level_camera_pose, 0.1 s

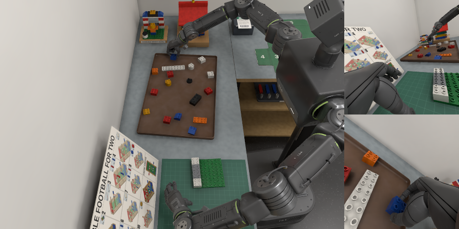R -41 1060 1234, 0 100 0, -95 0 31, 18, tips 13 17 105, 12 59 106, 6 37 62, -8 34 56, -18 33 50. L -10 1027 409, 20 81 55, 66 30 -69, 81, tips 13 10 103, 18 -89 104, 3 -90 105, -11 -90 102, -24 -88 86. Base. Camera 1093, -4 79 61, 100 5 0
R490765558500600500405500531018t500500500i500500500m500500500r500500500l500500500 L497757352520581555566530431081t500500500i500500500m500500500r500500500l500500500 B500500500

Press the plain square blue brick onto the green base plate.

R492760551500600500405500530002t501516496i503484495m500500498r500500498l501500498 L498757352
